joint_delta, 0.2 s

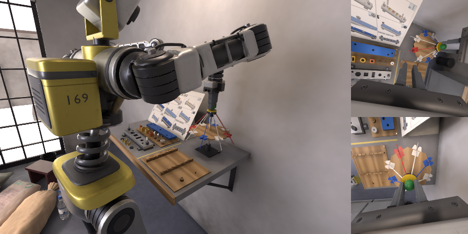R joints 109 19 -113 76 -69 79 -38, 515 -88 241, 0 0 -100, 100 0 0, 25. L joints 105 48 -90 111 -79 73 56, 445 114 318, 21 -34 -92, -17 -94 31, 14. Torso joints 466. Base. Camera -196 -496 454, 70 64 -32, 68 -73 3

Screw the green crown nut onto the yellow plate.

R512495475501516485792475 L500499500499500500500500 B500500500
